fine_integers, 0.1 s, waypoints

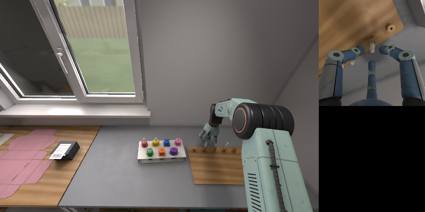R 595 -92 135, -1 1 -100, 91 42 -1, 35, tips 0 -25 146, 22 13 146, -22 13 147. Base. Camera 57 213 799, 81 3 -58, 4 -100 0
59475,-9186,13524,-16909,-26299,26,3467,0,-2524,14619,2235,1263,14620,-2170,1260,14682,0,0,0

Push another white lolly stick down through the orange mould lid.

59438,-9299,13415,-16931,-26326,56,3547,0,-2437,14624,2283,1290,14618,-2200,1271,14598,39,-27,-7
